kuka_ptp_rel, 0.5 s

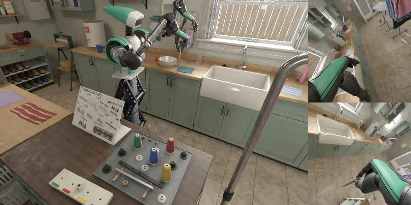R joints 93 46 -53 106 84 -94 27, 450 -127 529, 1 1 -100, 86 51 1, 0, tips 15 36 124, 16 54 126, 6 44 66, -10 39 59, -20 38 54. L joints 104 52 -52 103 80 -112 44, 425 230 600, 0 1 -100, -100 0 0, 96, tips 15 12 123, 21 -106 124, 4 -106 125, -13 -107 122, -28 -104 102. Torso joints 448. Base. Camera 674 -1253 826, -29 79 -53, 94 35 1

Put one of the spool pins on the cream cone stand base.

R: PTP_REL {A1 -0.33, A2 -0.08, A3 -0.20, A4 -1.15, A5 -0.17, A6 0.41, A7 -1.02}
R: GRIP(0.3)
L: PTP_REL {A1 -0.03, A2 -0.97, A3 -0.63, A4 -1.14, A5 -0.72, A6 0.30, A7 -0.32}
SET_base({forward 25.8, left -12.7, turn_left -1.52})
